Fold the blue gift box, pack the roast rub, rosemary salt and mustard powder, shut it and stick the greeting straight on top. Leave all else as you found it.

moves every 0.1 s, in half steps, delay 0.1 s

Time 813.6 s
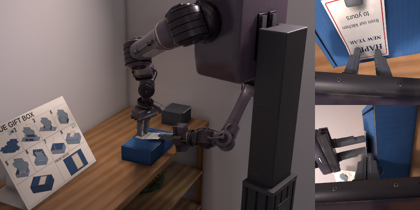C520 R502689673414517548515599492000e600622668 L484692683490599509431500427026e485586612

hold
L500504497
R510496491
R522494486500500500505 L502502496
R539488487 L506488495
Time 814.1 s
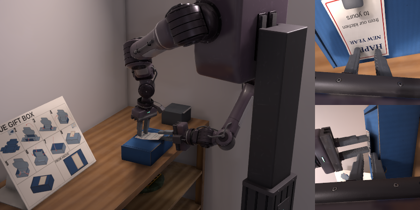C520 R503688672414517548515598491014e601621669 L484692683490599509431500427026e485586612

R555480483500500500516e547492511 L515476490
R572466487e576486513 L531478483e478488490
R584456492501500499520e594478510 L545490476e488496492
R587452498e597468507 L538508480e502506496
R579452502501500501511e591464503 L519520488
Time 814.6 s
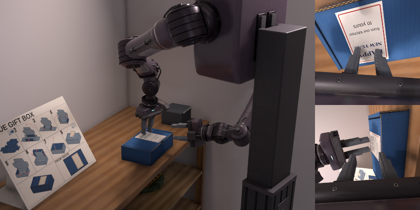C520 R519681669414519548516598491049e618618671 L490689680490599509431500427026e481584610

R559464504e568470498 L506518495
R537476502e546480497 L500508497
R516488500e521490497 L503490495
L510474491
L529480482
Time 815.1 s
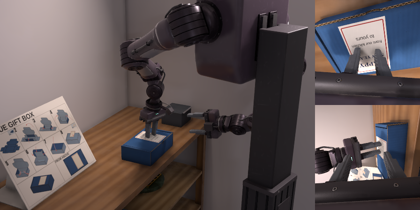C520 R534673670414518548516598491060e634611671 L493691678490599509431500427026e481586610

R500498497 L547498477
L539512481
L520520490
L506518495
L500510497
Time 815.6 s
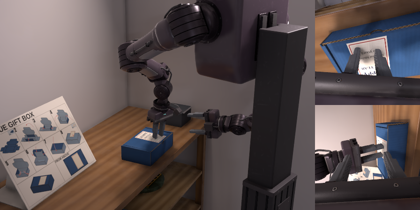C520 R534673669414518548515598491060e634611671 L501691675490599509431500427026e481587608

L499494499
L499480496501500499503
L494462487
L485448474500500500512e461472484
L473442457
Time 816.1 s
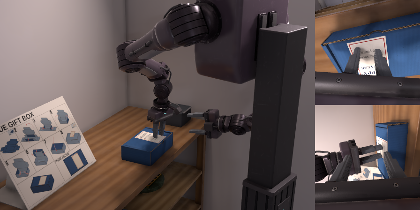C520 R533673670414518548515598491060e634611671 L501688674490599510431500427026e478586606

L461440441500500500521
L455440431
L453440426500500500509
L456444429e450464435
L460448434500500500504
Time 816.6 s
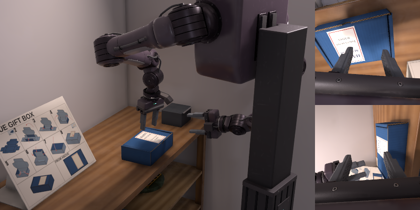C520 R533673669414518548515598491060e634611671 L490672658490599510431500427056e462578591

L472462450
L482476468
L491486484
hold
hold
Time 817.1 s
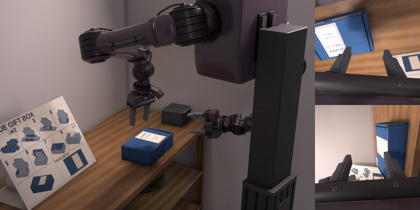C520 R533673669414518548516598491060e634611671 L483663647490599510431501427060e455572579

hold
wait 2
L501500499
L501502499
hold
hold
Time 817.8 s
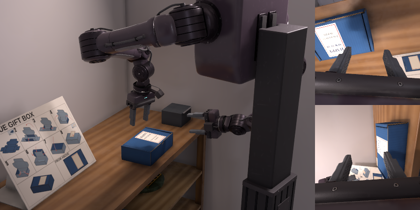C520 R533673669414518548515598491060e634611671 L483663647490599510431500427060e455572580

hold
hold
hold
hold
hold
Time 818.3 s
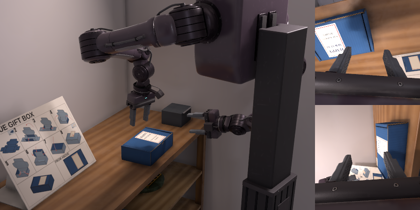C520 R533673669414518548516598491060e634611671 L483663647490599510431500427060e455572580

hold
hold
hold
hold
hold
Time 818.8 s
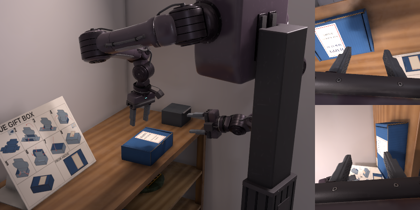C520 R533673669414518548516598491060e634611671 L483663647490599510431500427060e455572580

done
